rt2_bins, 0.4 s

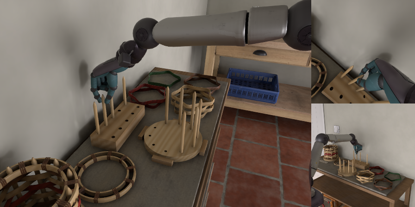R 761 88 149, 7 1 -100, 99 15 7, 0, tips 21 41 125, 22 61 125, 6 35 74, -9 33 67, -20 34 60. Base. Camera 390 637 525, 31 -80 -52, -93 -36 1

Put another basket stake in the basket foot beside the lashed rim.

0 128 129 154 128 128 128 255 128 128 128 128 128 128 128 128 128 128 128 128 128 128 128 128 128 128
